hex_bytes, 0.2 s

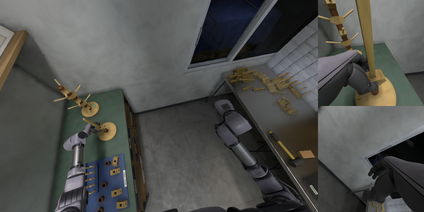R 371 614 281, 34 90 26, -27 -18 95, 43, tips 15 18 124, 23 76 125, 5 76 125, -11 40 66, -27 38 59. L -476 846 222, 43 88 21, 45 -1 -89, 29, tips 15 -24 124, 22 -68 126, 5 -68 126, -12 -43 56, -28 -40 51. Base. Camera 985, 0 90 44, 100 0 0

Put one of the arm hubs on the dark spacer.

8008008008008008008CB80080080080080080080080080080080080080080080073F7F5950800800800D9D800800800800800800800800800800800800800800800800800800
